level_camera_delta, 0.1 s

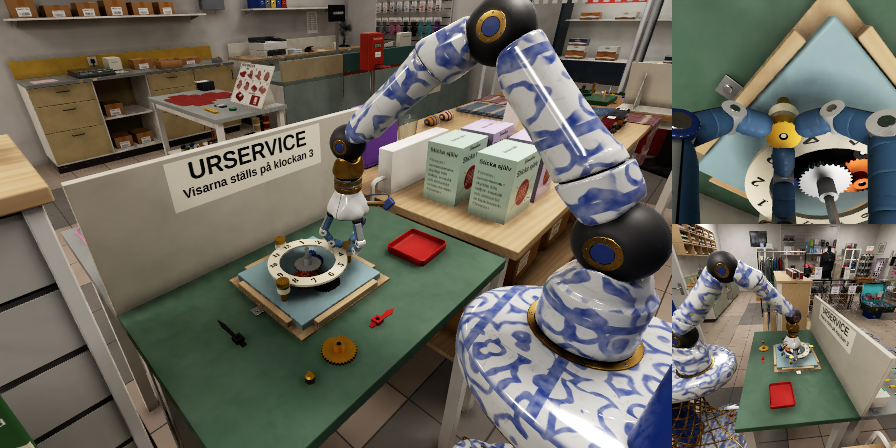R 17 484 742, -1 100 0, -55 -1 -83, 20, tips 0 -18 132, 15 9 132, -15 8 132. Base. Camera 549, -1 49 87, 100 2 0

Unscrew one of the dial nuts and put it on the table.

R500502499499445500485t500513492i480489485m519489484
